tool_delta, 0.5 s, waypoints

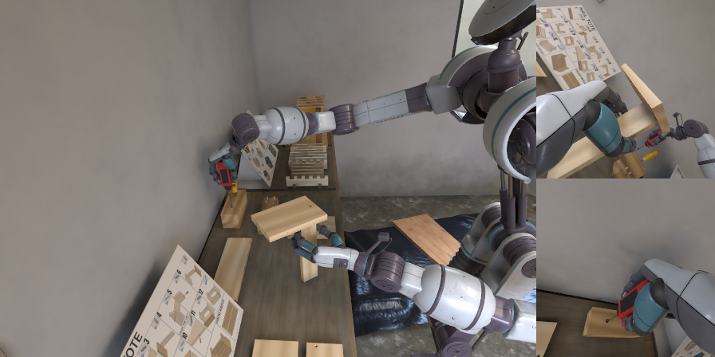R -234 666 1191, 1 100 0, -90 0 44, 35, tips 6 29 151, 30 79 153, 8 88 155. L 60 670 839, -46 -9 88, 88 5 46, 48, tips 22 -23 153, 30 -92 154, 5 -92 155. Base. Camera 1704, -5 49 87, 100 9 0

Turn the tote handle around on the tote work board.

R500500509500500500485t510537489i499479492m499484495 L496500500500500500485t499459487i499529491m500514496 B500500500
